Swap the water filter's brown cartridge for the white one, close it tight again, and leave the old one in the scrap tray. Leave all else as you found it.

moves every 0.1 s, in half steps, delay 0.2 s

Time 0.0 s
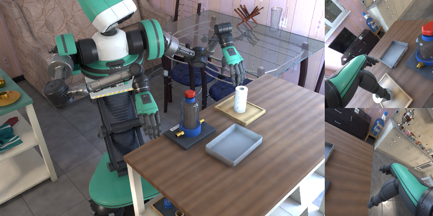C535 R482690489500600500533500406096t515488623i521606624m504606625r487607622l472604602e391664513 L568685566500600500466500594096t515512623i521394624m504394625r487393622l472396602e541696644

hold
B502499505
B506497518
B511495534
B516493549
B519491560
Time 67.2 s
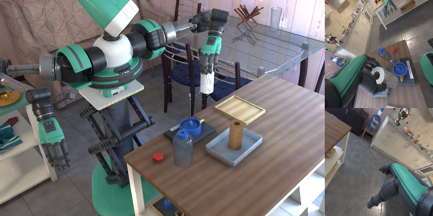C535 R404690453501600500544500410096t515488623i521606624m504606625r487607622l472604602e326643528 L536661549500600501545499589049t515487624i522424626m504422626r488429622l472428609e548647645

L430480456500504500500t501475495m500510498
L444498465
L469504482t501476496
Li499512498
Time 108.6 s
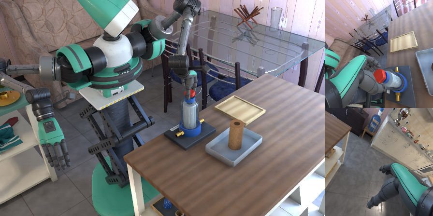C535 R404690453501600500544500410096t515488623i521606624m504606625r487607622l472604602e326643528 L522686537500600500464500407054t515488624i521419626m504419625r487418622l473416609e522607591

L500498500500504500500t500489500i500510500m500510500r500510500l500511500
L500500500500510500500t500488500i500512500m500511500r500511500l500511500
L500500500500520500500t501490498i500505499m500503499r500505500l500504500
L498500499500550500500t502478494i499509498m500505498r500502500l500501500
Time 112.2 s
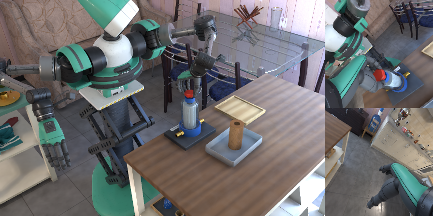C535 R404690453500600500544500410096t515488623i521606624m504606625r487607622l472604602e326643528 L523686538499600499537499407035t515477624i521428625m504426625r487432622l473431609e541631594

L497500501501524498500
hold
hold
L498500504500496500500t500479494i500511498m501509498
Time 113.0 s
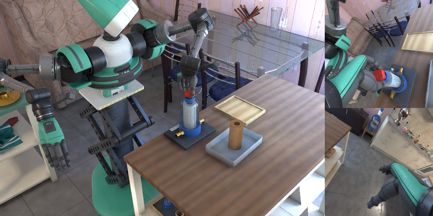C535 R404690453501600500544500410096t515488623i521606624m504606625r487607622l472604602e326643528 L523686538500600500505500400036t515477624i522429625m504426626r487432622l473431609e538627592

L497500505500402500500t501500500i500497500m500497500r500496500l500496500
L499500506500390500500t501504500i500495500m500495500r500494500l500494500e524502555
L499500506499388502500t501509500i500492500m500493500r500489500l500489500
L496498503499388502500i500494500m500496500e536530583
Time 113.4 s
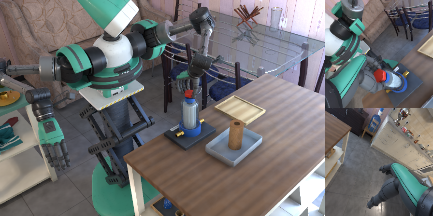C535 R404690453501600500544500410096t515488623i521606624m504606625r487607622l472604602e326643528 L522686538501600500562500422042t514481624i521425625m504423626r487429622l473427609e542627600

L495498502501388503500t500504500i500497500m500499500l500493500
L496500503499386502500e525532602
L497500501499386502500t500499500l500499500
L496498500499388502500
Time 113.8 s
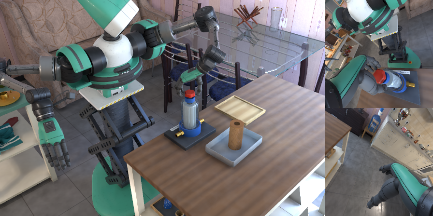C535 R404690453501600500544500410096t515488623i521606624m504606625r487607622l472604602e326643528 L521686539501600501600499493056t515489624i521419625m504418626r487419622l472416609e548633619

L496498500499390502500
L495498497497394501500e486498580
L495498497498398499500
L495498497500404500500
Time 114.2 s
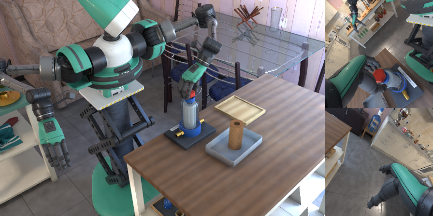C535 R404690453501600500544500410096t515488623i521606624m504606625r487607622l472604602e326643528 L521686539500600501573499569055t515488624i521419625m504419626r487419622l472416609e547635638

L497500496499410502500
L499500497498414499500e494492508
L499500497499412497500e504500488
L500500496498410499500e507496468
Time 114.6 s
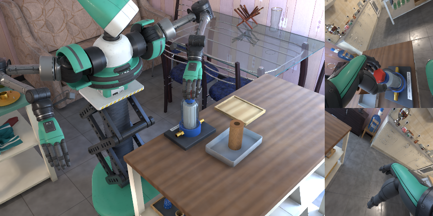C535 R404690453501600500544500410096t515488623i521606624m504606625r487607622l472604602e326643528 L520686538500600501512499599055t515488624i521419625m504419626r487419622l472416609e544632644

L501498494500404500500
L503498495501396498500
L503498495501390498500
L502498496501388498500e470436386
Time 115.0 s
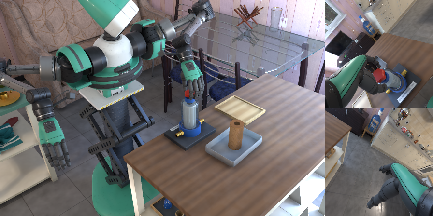C535 R404690453501600500544500410096t515488623i521606624m504606625r487607622l472604602e326643528 L520686538499600500455499589055t515488624i521419625m504419626r487419622l472416609e545629638

L502498496501388498500
L504498497502388496500e452450391
L504500497503388499500
L503498499503388499500e460484415
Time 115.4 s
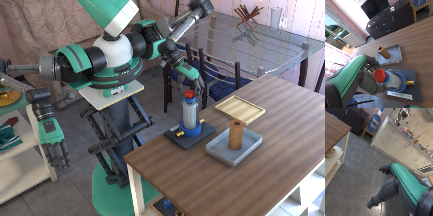C535 R404690453501600500544500410096t515488623i521606624m504606625r487607622l472604602e326643528 L521686537499600499404499528055t515488624i521419625m504419626r487419622l472416609e540617616

L502500501503416499500
L502498501503462499500
hold
L499500502500500500500
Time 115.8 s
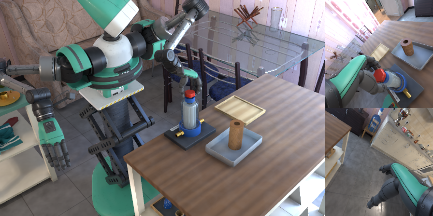C535 R404690453501600500544500410096t515488623i521606624m504606625r487607622l472604602e326643528 L521686537500600500411500454055t515488624i521419625m504419626r487418622l472416609e532613599

hold
Lt500499500m500501500r500501500l500501500
L501500498t500494500i500506500m500506500r500506500l500507500
L503500499500502500500t500488500i500512500m500512500r500512500l500512500
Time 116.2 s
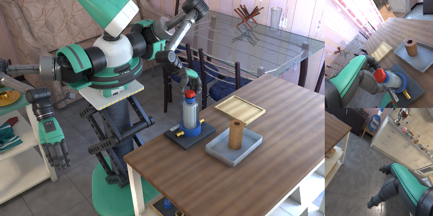C535 R404690453501600500544499410096t515488623i521606624m504606625r487607622l472604602e326643528 L521686537500600500413500451055t515488624i521419625m504419626r487418622l472416609e532613598

L502500501500508500500t500496500i500505500m500505500r500506500l500505500
L497498501500514500500t501488498i500505499m500503499r500505500l500504500
L496498500500540500500t502475493i499510497m500505497
L496500500500576500500t503461485i499520494m500511496e519498552
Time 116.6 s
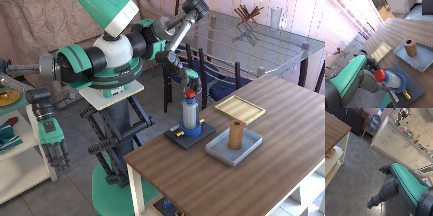C535 R404690453501600500544500410096t515488623i521606624m504606625r487607622l472604602e326643528 L522686537500600500411500455040t515481625i521426625m504426626r487427622l472425609e532613599

L496500503500600500500t503463485i499520494m501512496
L497498505498608499500t502462485i499523494m501516496r500502500l500503500e537518595
L499498506497608501500r500503500
L500500504499608502500t501463485l500503500e538550611
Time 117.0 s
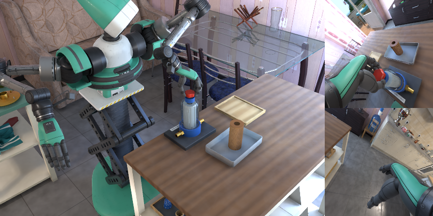C535 R403690453501600500544500410096t515488623i521606624m504606625r487607622l472604602e326643528 L521686536500600501400500501034t517475623i521427625m503425625r487429622l472427609e536613608

L500500504500610500500t501464486i499522494
L499500506500610500500t500467487i499519495m501514496
L502500505499606502500t499470489i500518495m501513496e515570586
L502500505497600501500t498473491i500516496m502512497
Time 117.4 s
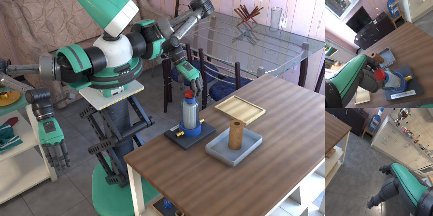C535 R404690453501600500544500410096t515488623i521606624m504606625r487607622l472604602e326643528 L520686537500600501439499579034t517476624i521428625m503426625r487432622l472430609e545627635

L503500504497594501500t498475492i499515496
L503500504499592502500t498477493i499514497
L504500502499592502500t499477493i499513497m501512497
L505500503499596502500t500478494m500511497
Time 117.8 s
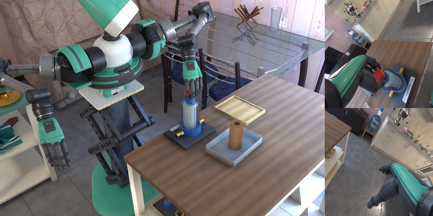C535 R404689453501600500544499410096t515488623i521606624m504606625r487607622l472604602e326643528 L520686538501600500507499600035t515476624i522428625m504425626r487432622l472430609e546638644

L505500503499602502500i499512497
L506500501499606502500t500476493e514502433
L506500501502608501500t500475492i498513497m501512497
L505500498502608501500t501472491i498515496m501512496
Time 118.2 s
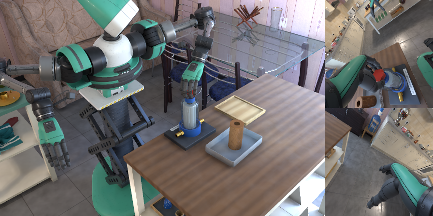C535 R404690453501600500544499410096t515488623i521606624m504606625r487607622l472604602e326643528 L520686539501600500565499576035t515477624i522429625m504425626r487432622l472430609e548640639

L505500498501610503500t501471490i499516496m501513496e500496399
L504498497499610502500t501470490i499517496
L504498497500610500500e485494401
L502500496501610498500
